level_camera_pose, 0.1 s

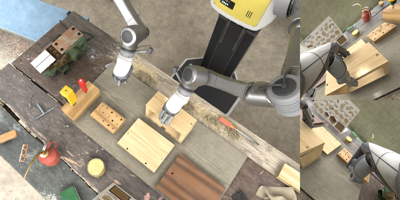R -91 1071 553, 0 100 0, -45 0 -89, 0, tips 22 48 87, 19 51 134, 7 47 81, -10 43 71. L 107 1102 421, -1 100 0, 63 1 78, 83, tips 10 1 134, 25 -99 136, 7 -99 135, -11 -100 131. Base. Camera 2055, 2 92 40, 100 -2 0
R477768388500600500455500411000t500500500i500500500m500500500r500500500 L527776355499600500563501578083t500500500i500500500m500500500r500500500 B500500500

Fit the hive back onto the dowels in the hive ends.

Ri500501500 Lt500501500i500499500m500499500r500499500
